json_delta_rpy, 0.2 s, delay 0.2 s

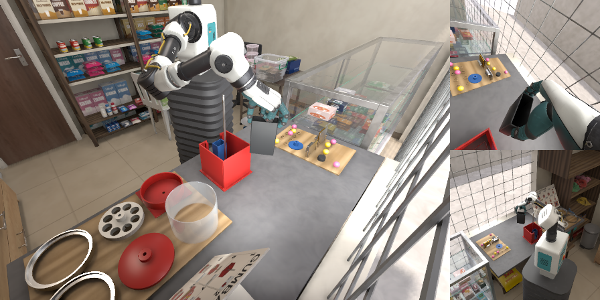R 478 -483 272, -3 18 -98, 98 18 0, 75, tips 15 1 125, 24 92 126, 6 92 125, -10 42 56, -22 41 51. Base. Camera 590 -1032 584, -33 72 -61, 92 40 -3

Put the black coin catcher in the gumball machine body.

{"arm": {"position": {"x": -13.2, "y": -1.3, "z": 1.5}, "rotation": {"roll": 0.0, "pitch": -0.3, "yaw": 7.7}, "grip": 0.63}}
